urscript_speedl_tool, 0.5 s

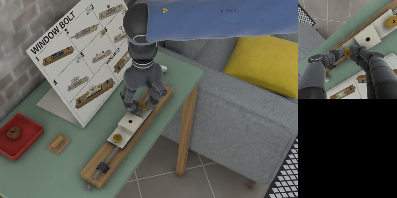R -16 926 739, 0 100 0, -96 0 -30, 18, tips 0 -24 177, 15 15 176, -15 18 177. Base. Camera 992, 0 77 64, 100 0 0

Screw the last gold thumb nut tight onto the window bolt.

speedl(in_tool([-0.006, -0.002, -0.002, 0.01, -0.02, -0.10]), a=5)
rq_move(255)
set_thumb([0.000, 0.014, -0.007])
set_index([0.000, -0.010, -0.004])
set_middle([0.000, -0.008, -0.003])
set_base([0.000, 0.000, 0.000])
